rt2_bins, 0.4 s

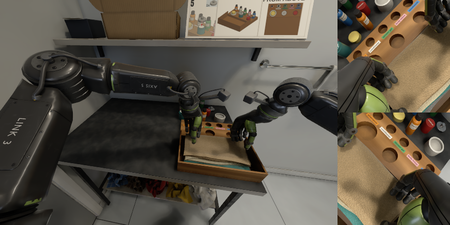R 433 -222 100, -42 5 -91, 88 25 -40, 46, tips 15 16 124, 21 77 125, 4 77 125, -12 76 122, -27 78 109. L 429 -51 103, -43 -5 -90, -87 28 40, 45, tips 15 -16 124, 21 -77 125, 4 -75 125, -12 -75 121, -28 -77 109. Base. Head 8 35. Camera 109 11 444, 81 11 -58, 14 -99 0

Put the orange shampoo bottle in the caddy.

0 128 128 130 128 127 128 130 128 129 128 128 128 128 128 128 128 128 129 128 128 128 128 128 128 130 128 127 128 132 128 127 128 128 128 128 128 128 128 128 127 128 128 128 128 128 128 128 128 128
